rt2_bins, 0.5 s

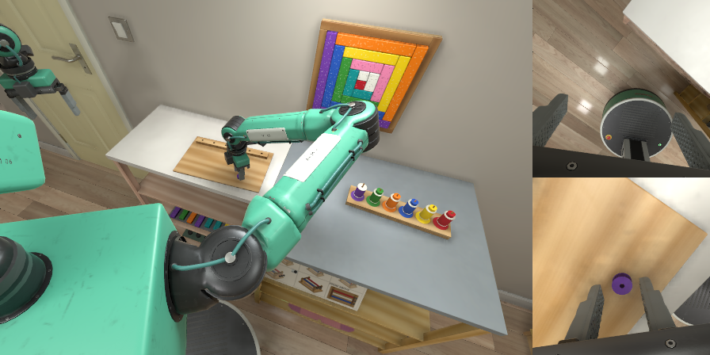R 539 -289 35, 0 1 -100, -97 -26 -1, 39. L 637 239 296, 0 0 -100, 0 -100 0, 110. Base. Camera -77 -271 753, 62 -13 -77, -17 -98 2

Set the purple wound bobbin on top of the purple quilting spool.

0 127 129 120 128 128 128 165 128 128 128 128 128 128 0 128 128 128
